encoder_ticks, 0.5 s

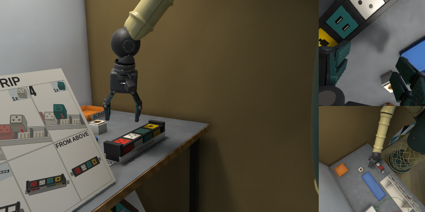R joints 129 -4 32 99 -54 -35 106, 748 77 873, 20 -4 -98, 60 79 9, 80. Torso joints 603. Camera 5 579 1114, 73 -65 -24, -67 -74 -2
3517,1999,2410,3176,1431,1646,3254,80,603

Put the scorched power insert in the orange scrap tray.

3502,2004,2401,3152,1322,1690,3097,80,602
